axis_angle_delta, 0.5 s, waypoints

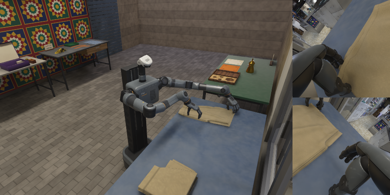R 483 207 107, -1 1 -100, 86 51 0, 76, tips 17 0 123, 28 92 125, 6 93 124, -17 93 121. L 619 635 18, 5 8 -100, -99 16 -4, 53, tips 17 -12 123, 27 -82 125, 6 -82 125, -16 -82 121. Base. Camera 1268 -963 1071, -67 55 -49, 65 76 -5

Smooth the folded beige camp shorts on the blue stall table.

right position: 0.0 0.0 0.0; gripper: 7.6; thumb: 0.0 0.0 0.0; index: 0.0 0.0 0.0; middle: 0.0 -0.1 0.0; ring: 0.0 0.0 0.0
left position: -0.1 0.0 -0.3; rotation: 0.48 0.20 0.85 0.2; gripper: 5.3; thumb: 0.0 0.0 0.0; index: 0.0 0.0 0.0; middle: 0.0 0.0 0.0; ring: 0.0 0.0 0.1
base: 0.0 0.0 0.0
